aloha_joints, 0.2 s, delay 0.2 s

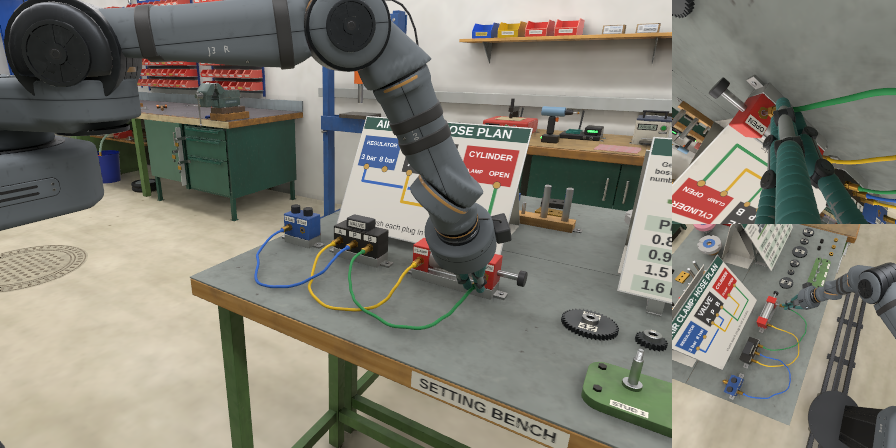R joints 71 -24 77 76 -75 -36 140, 592 -456 908, 67 2 -74, -74 -3 -67, 10. Torso joints 914. Camera -158 -671 1283, 77 54 -34, 57 -82 0
[1.247, -0.412, 1.351, 1.328, -1.303, -0.625, 2.451, 0.08, 0.914]

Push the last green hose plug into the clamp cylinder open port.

[1.227, -0.397, 1.361, 1.302, -1.325, -0.621, 2.480, 0.00, 0.914]
